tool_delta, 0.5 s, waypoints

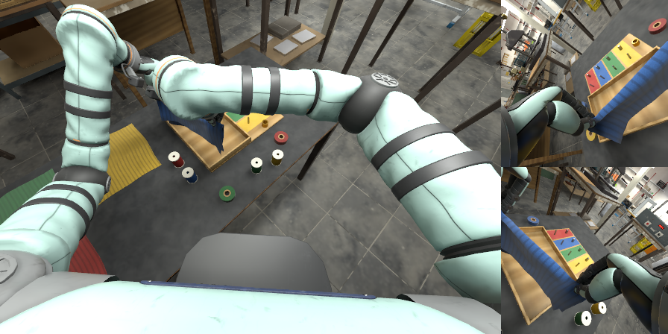R -94 370 316, -17 99 0, 47 9 88, 0, tips 14 34 103, 18 45 105, 7 44 105. L -260 369 427, -17 98 -1, -47 -9 -88, 0, tips 14 -33 104, 18 -42 105, 4 -36 103. Base. Camera 584, -1 90 45, 100 1 0

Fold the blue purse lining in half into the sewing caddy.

R530496509502505515500t504529483i498478488m497489494 L475475507499495515500t504468481i496525485m501508495 B500500500
